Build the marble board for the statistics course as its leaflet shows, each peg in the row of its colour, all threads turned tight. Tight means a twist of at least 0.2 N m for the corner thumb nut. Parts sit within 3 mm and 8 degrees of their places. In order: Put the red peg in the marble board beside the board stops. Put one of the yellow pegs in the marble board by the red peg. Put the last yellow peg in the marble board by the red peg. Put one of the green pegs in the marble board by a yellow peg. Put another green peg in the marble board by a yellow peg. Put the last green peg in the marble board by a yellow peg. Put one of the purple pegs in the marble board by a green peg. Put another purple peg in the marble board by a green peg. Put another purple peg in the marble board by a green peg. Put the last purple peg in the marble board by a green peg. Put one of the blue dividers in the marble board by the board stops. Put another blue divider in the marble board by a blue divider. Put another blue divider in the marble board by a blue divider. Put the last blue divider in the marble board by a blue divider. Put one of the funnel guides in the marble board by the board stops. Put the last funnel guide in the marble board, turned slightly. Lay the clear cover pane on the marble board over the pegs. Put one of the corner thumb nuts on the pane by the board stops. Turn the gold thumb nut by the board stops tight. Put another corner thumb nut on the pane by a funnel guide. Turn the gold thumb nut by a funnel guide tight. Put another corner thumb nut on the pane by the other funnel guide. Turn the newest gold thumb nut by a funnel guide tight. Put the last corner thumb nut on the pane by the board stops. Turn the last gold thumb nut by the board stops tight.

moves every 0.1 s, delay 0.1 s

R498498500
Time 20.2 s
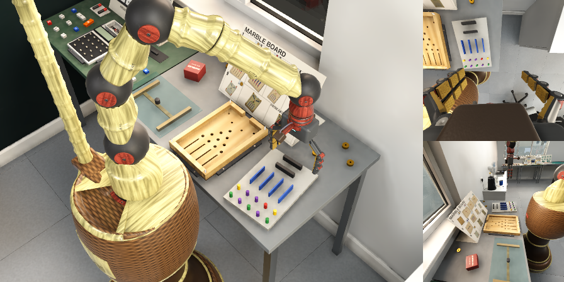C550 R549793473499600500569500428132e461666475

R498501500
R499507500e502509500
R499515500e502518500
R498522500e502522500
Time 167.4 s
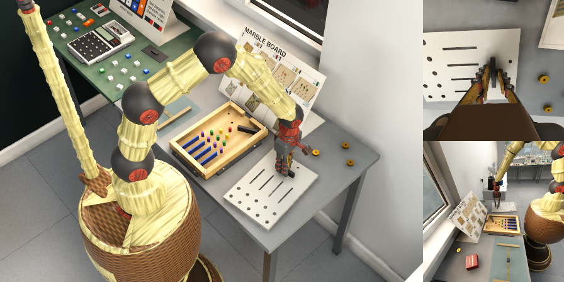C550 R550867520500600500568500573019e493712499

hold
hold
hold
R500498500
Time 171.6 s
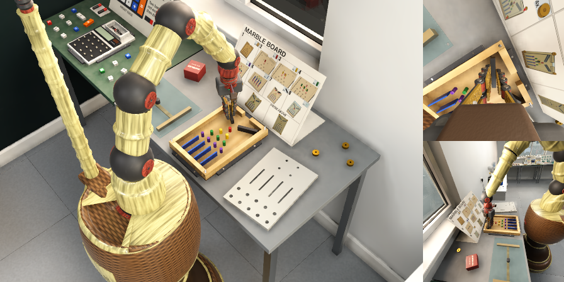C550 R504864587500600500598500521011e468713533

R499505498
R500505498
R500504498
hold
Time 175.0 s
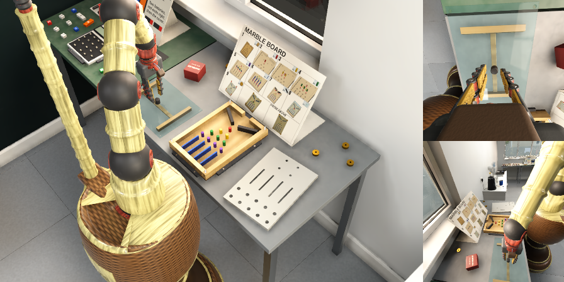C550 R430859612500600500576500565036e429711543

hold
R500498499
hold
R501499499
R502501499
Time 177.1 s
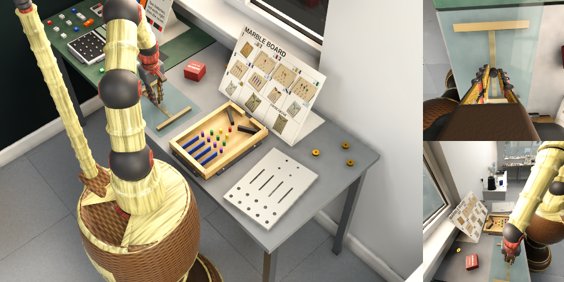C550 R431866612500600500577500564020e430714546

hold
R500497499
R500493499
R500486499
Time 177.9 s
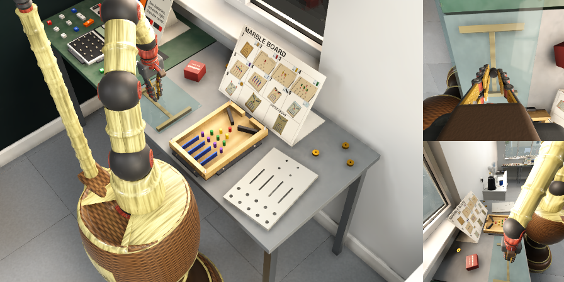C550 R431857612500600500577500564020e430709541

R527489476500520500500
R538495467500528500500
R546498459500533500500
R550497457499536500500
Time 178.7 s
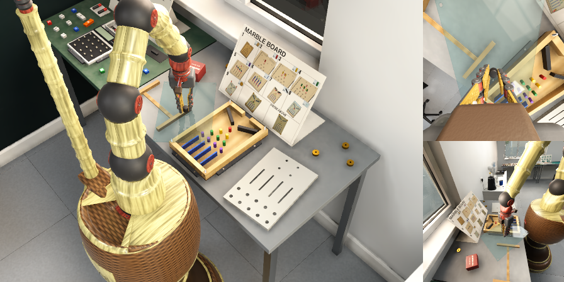C550 R464852584499600501599501484020e445700523

R550497457499536499500
R546497460499533499500
R535498469499525499500
R523499480499517499500
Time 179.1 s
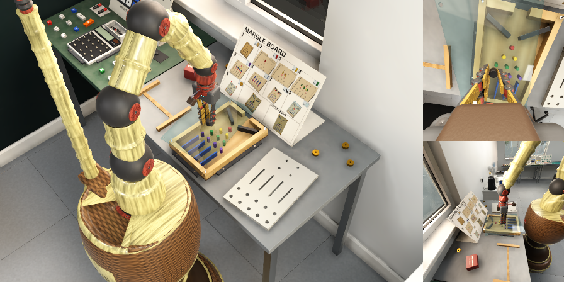C550 R486852566499600501576501435020e453698513

R511502490499508499500
R504505497499502499500
R501505500
R500504500
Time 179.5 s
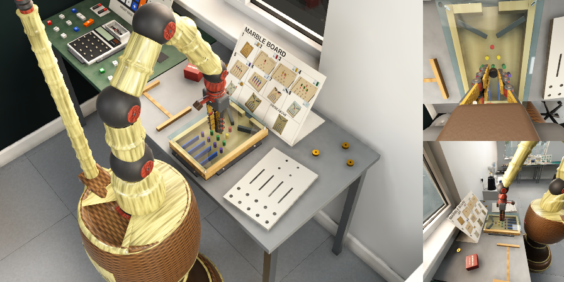C550 R492854561500600500564500424020e457699513

hold
R500500498
hold
hold
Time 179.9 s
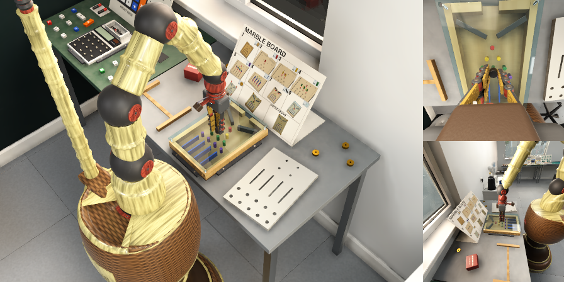C550 R492856561500600500565500424020e457699514

hold
hold
R501498499501501500500
R501500499
R500502499
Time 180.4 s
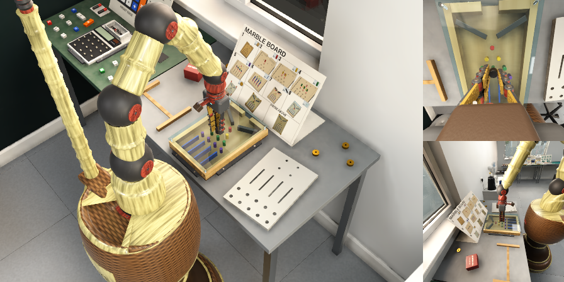C550 R492856561500600500564500423020e457700514

R500503499
R500503499
R500503498
R500503499
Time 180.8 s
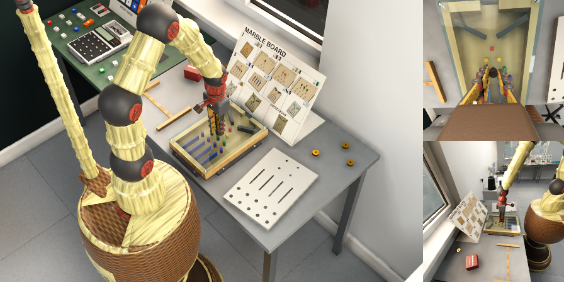C550 R492858561500600500564500423020e459701515

R500503499
R500503499
R500502498
R500502498
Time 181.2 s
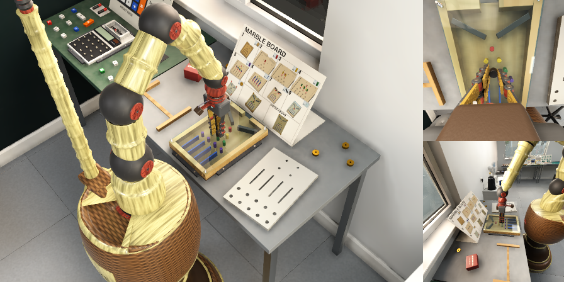C550 R492860561500600500564500423020e459702516

hold
hold
R500498499
hold
hold
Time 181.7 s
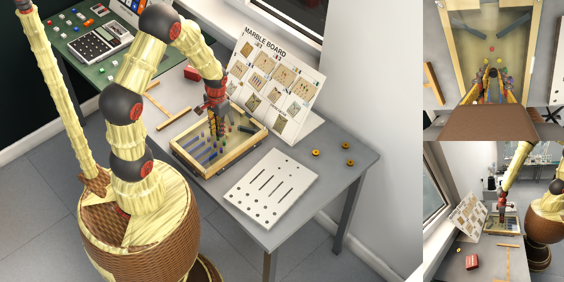C550 R492860561500600500564500423020e459702516

hold
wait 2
R499498498500500500521
hold
R500498498
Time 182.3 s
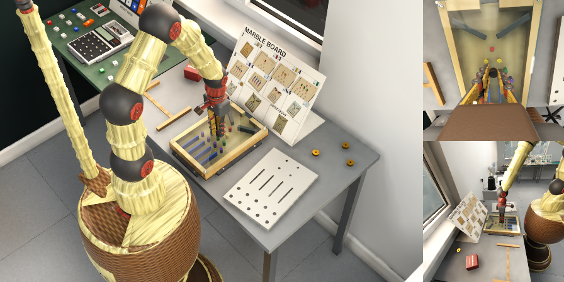C550 R492860561500600500564500423020e459702516

hold
hold
R500498499
R500497499
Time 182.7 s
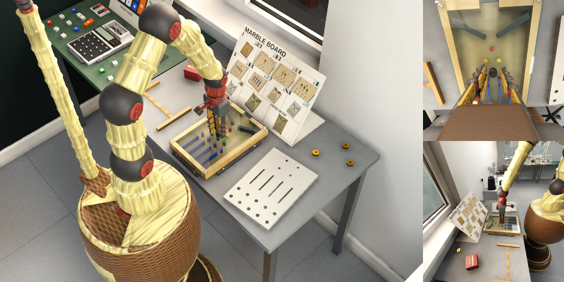C550 R492860561500600500564500423037e459702516

hold
R500495499
R500492499
R500487498
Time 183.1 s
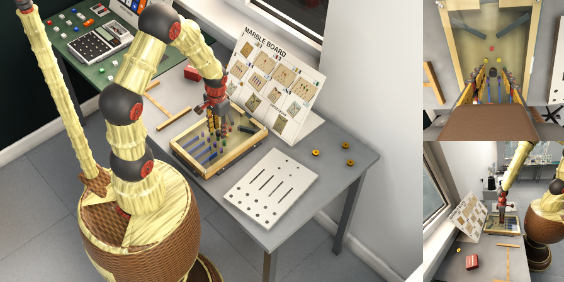C550 R492859561500600500564500423041e459701516

R502484498
R512486495
R524492492
R540497488
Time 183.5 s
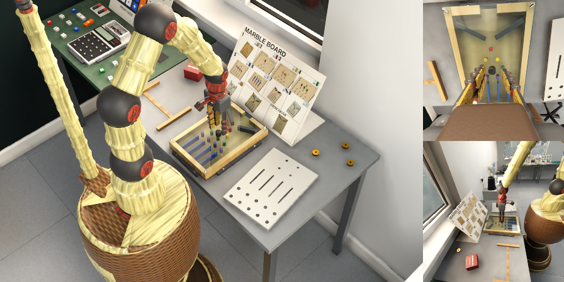C550 R496854560500600500564500423041e459699512

R553499484
R561498482
R563498480
R563498480
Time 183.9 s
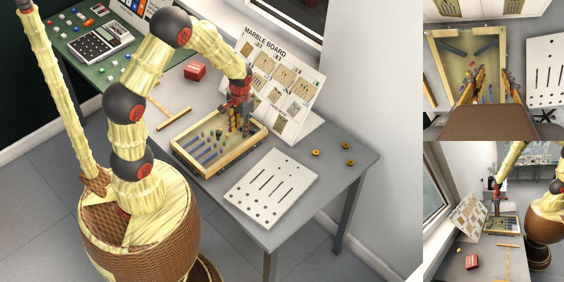C550 R516854554499600501564501423041e469701511

R563498480
R564498481
R564499481
R564499481
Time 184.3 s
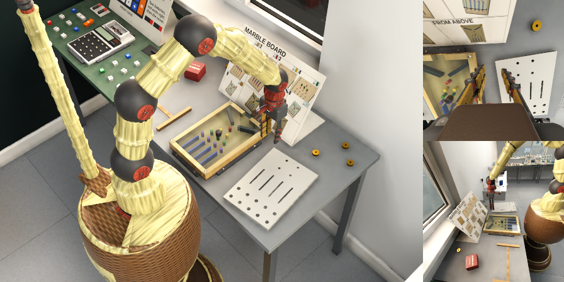C550 R547854545499600501564501423041e487709508

R563498481
R563498481
R563498481
R563499482
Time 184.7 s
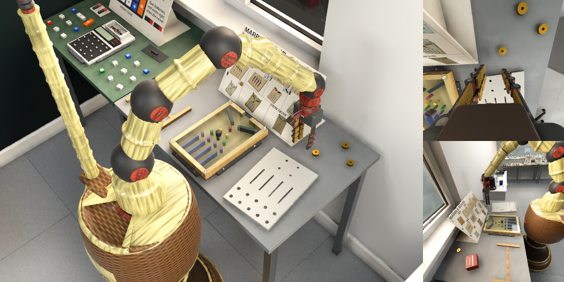C550 R572854538499600501564501423041e499716506

R562498483
R558498483
R553499485
R538504489
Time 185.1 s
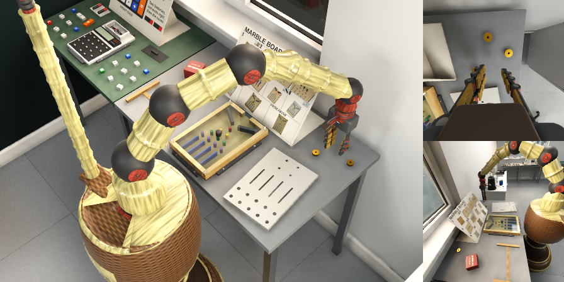C550 R599854530498600501564501423041e514729503

R523511494500499498500
R510518498
R502523500
R498520500
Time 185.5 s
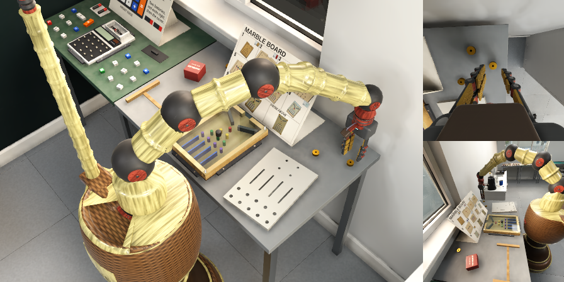C550 R611859527499600501564501424041e522739502

R498513500
R499505500
R498502500
hold
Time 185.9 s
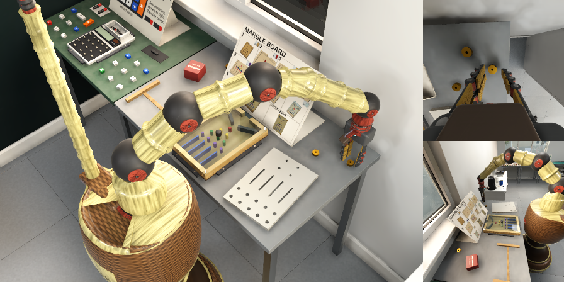C550 R611866527500600501565501424041e524743502

hold
hold
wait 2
R498497502
hold
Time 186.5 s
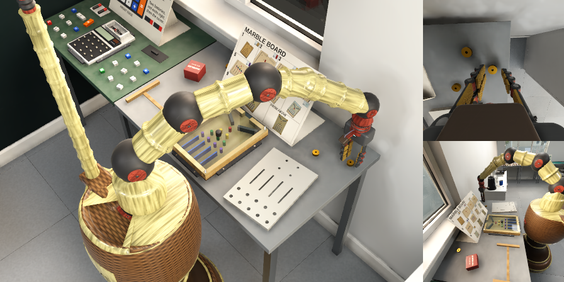C550 R611866527500600501565500424041e523743502

hold
hold
R499501501
R500504503
R500509502499500500500
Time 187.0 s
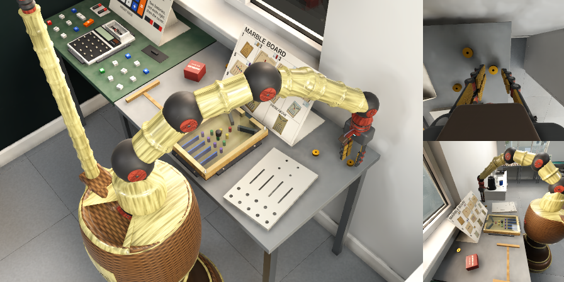C550 R611867527500600501565500424041e524743503

R499512501
R498509500
hold
hold
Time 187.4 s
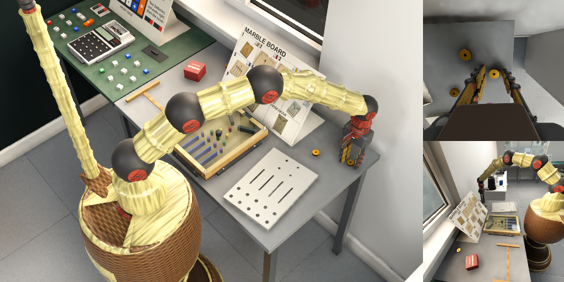C550 R611872528500600500565500424041e525746504

hold
R499498500500500500460
R499498500
hold
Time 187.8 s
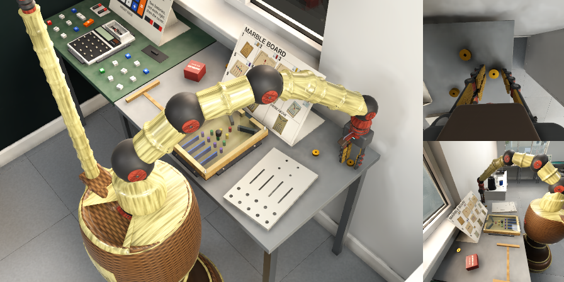C550 R611871528500600500565500424041e525746504

hold
hold
hold
hold
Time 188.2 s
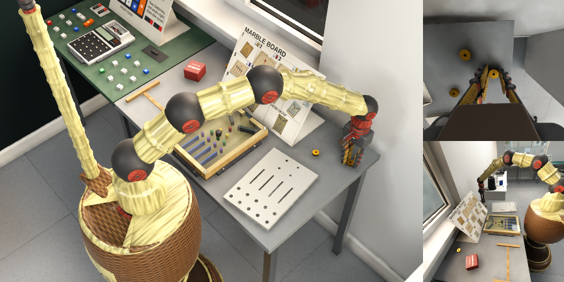C550 R611871528500600500565500424024e525746504

hold
hold
hold
R499497500
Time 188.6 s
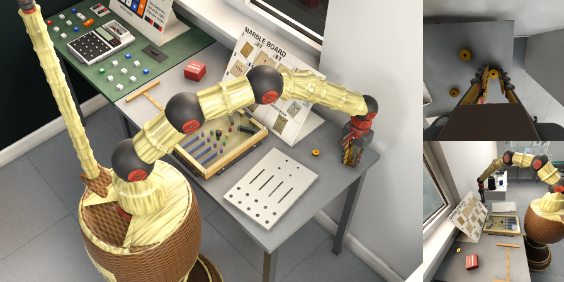C550 R611871528500600500565500424023e525746504

R499492500
R498483500
R498470500
R497462500
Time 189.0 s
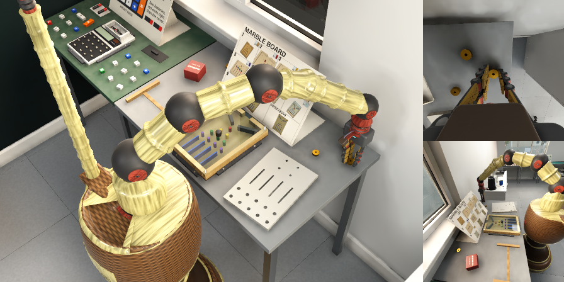C550 R611869528500600500565500424022e524744503

R492463499
R484471499
R468482498
R453492497
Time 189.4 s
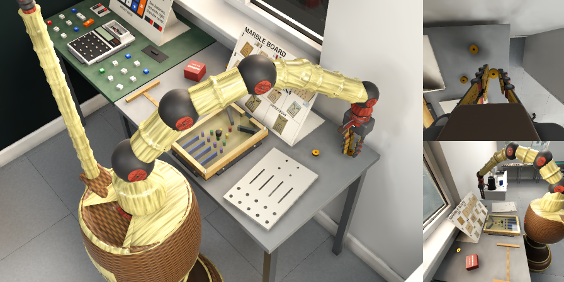C550 R607853528500600500565500424022e516730502

R443497496
R438497495
R437498495
R437498495
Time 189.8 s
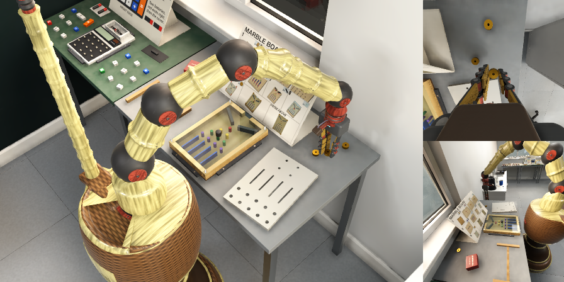C550 R585853526501600500565499424022e505719500

R437498496
R436498496
R436499495
R436499495
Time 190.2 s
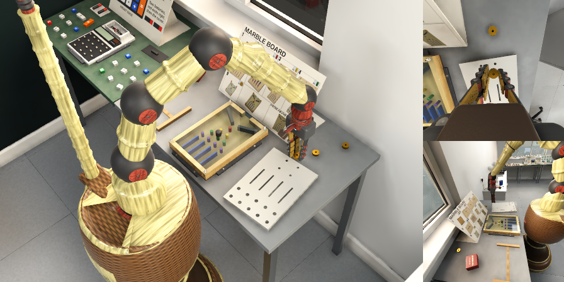C550 R558853524501600500565499424022e489707498

R436498495
R436498495
R437499495
R437499495
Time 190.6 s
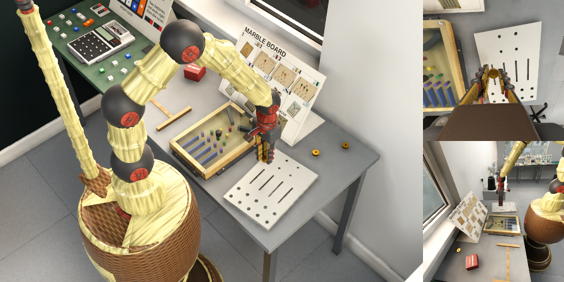C550 R530853522501600500565499424022e472699495

R437498496
R437498496
R438499495501500501500
R441499495
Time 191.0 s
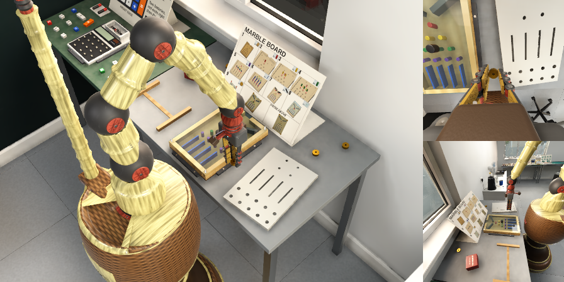C550 R502853520501600499565499424022e455694492

R453499496
R467500497
R482504499
R494507500
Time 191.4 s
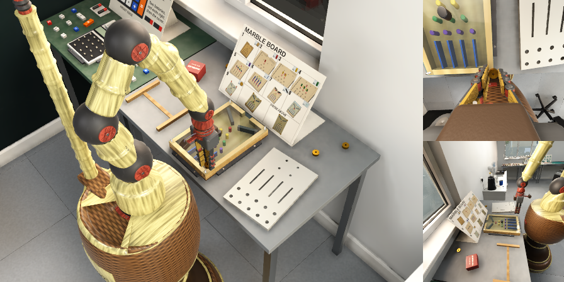C550 R481853518501600500564499424022e443691487

R500507500
R500505499
R499502498
R500501499
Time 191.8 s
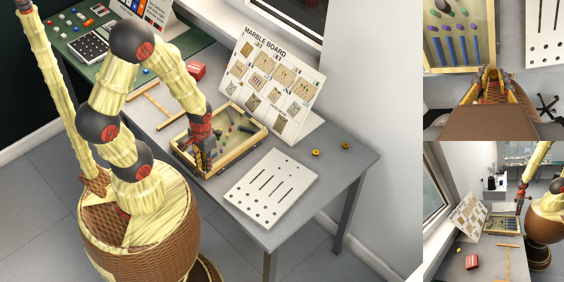C550 R479856518500600500564500424022e446693489

hold
R500500499
hold
hold
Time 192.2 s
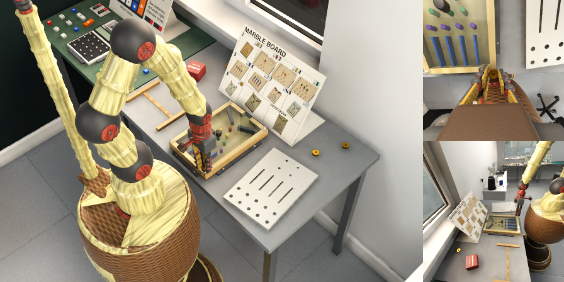C550 R479857518500600500565500424022e446693490

hold
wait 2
R501499498
hold
hold
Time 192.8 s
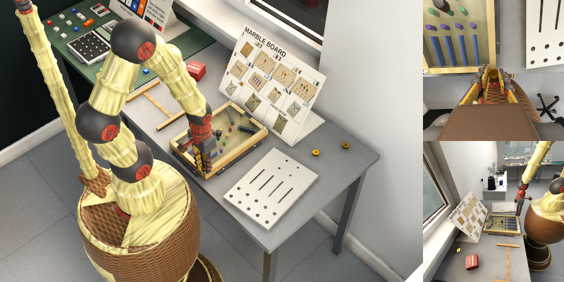C550 R479857518500600500565500424022e447693490

hold
R500499500
R500500501
R500502501
